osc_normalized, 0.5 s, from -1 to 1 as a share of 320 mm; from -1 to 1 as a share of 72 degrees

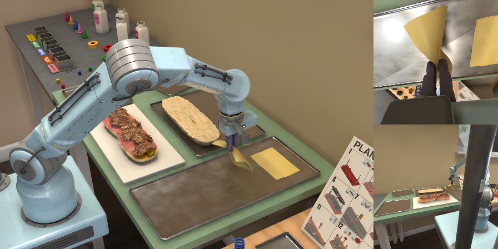R 555 -153 975, 2 0 -100, 100 4 2, 5. Base. Camera -65 -1098 1787, 38 75 -55, 88 -48 -4

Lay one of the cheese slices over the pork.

[0.019, 0.034, 0.055, 0.000, 0.000, 0.000, 0.83, 0.000, 0.000, 0.000]
